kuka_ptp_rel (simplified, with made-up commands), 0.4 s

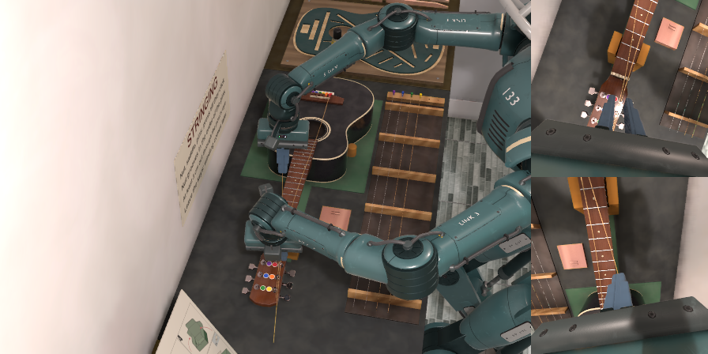R joints 90 1 -104 50 -80 77 131, 572 2 831, 1 4 -100, 99 13 1, 0. L joints 84 49 -96 79 106 -68 -58, 532 249 814, 1 -35 -94, -99 -12 3, 17. Torso joints 321. Base. Camera 284 1338 2086, 17 -71 -69, -98 -22 -2

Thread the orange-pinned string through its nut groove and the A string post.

R: PTP_REL {A1 -1.19, A2 -2.18, A3 1.30, A4 1.27, A5 0.49, A6 -2.85, A7 6.38}
R: GRIP(0.3)
L: PTP_REL {A1 5.47, A2 -6.91, A3 -3.32, A4 0.33, A5 -8.49, A6 -7.26, A7 5.36}
L: GRIP(40.0)
